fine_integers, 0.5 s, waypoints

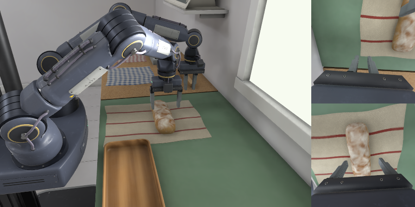R 498 43 74, 0 0 -100, 100 -1 0, 95. L 637 174 86, 0 0 -100, -100 1 0, 26. Base. Camera 320 -768 538, 15 86 -48, 99 -16 1
49847,4342,7376,-22318,-22108,-3,9486,63712,17361,8559,22102,-22324,-35,2645,0,0,0

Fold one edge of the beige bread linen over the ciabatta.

60340,-1687,8440,-22345,-22126,-45,3248,64109,14622,4383,22105,-22321,-36,2645,-5,-16,4
